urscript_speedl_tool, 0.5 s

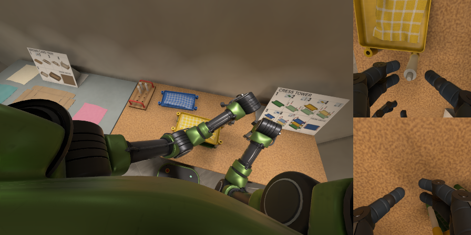R 453 707 246, 0 100 0, -74 0 -67, 21, tips 0 -20 145, 12 18 146, -12 18 147. L 313 645 327, -4 99 -10, 30 11 95, 37, tips 0 28 145, 12 -26 147, -12 -26 147. Base. Camera 870, 0 89 46, 100 0 0

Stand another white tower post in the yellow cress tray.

speedl(in_tool([0.000, 0.000, 0.000, 0.00, 0.00, 0.00]), a=5) # right
rq_move(213) # right
set_thumb([0.000, 0.000, 0.000]) # right
set_index([0.000, 0.000, 0.000]) # right
set_middle([0.000, 0.000, 0.000]) # right
speedl(in_tool([0.003, -0.004, -0.034, 0.00, 0.00, 0.00]), a=5) # left
rq_move(181) # left
set_thumb([0.000, 0.000, 0.000]) # left
set_index([0.000, 0.000, 0.000]) # left
set_middle([0.000, 0.000, 0.000]) # left
set_base([0.000, 0.000, 0.000])
